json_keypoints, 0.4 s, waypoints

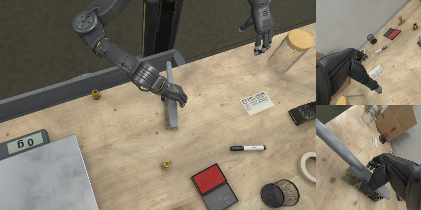R 532 -267 955, 10 3 -99, 34 94 6, 49, tips 13 9 104, 18 70 105, 4 70 105, -10 71 102, -23 72 92. L 523 -21 1185, 0 0 -100, -100 0 0, 81, tips 13 10 103, 18 -89 104, 3 -89 105, -11 -90 102, -24 -88 86. Camera 879 -550 1779, -38 24 -89, 40 91 8
{"right": {"points": [520.0, -270.5, 1074.0, 520.3, -298.9, 952.4, 543.9, -234.6, 956.8], "thumb": [12.7, 8.7, 104.4], "index": [17.6, 69.7, 105.1], "middle": [3.5, 70.2, 105.3], "ring": [-10.3, 70.6, 102.2], "little": [-22.9, 71.9, 91.5]}, "left": {"points": [522.8, -20.8, 1304.9, 472.3, -20.8, 1185.0, 572.9, -20.6, 1184.9], "thumb": [12.6, 10.3, 103.3], "index": [17.8, -89.0, 104.3], "middle": [3.3, -89.5, 105.3], "ring": [-10.6, -90.1, 102.1], "little": [-23.7, -87.8, 85.8]}}

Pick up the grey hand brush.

{"right": {"points": [519.7, -269.5, 1074.8, 520.6, -296.5, 953.3, 543.1, -235.2, 957.5], "thumb": [12.7, 11.7, 104.4], "index": [17.6, 66.7, 105.1], "middle": [3.5, 67.2, 105.3], "ring": [-10.3, 67.6, 102.2], "little": [-22.9, 68.9, 91.5]}, "left": {"points": [522.5, -20.7, 1305.0, 472.2, -20.7, 1185.0, 572.8, -20.5, 1185.0]}}
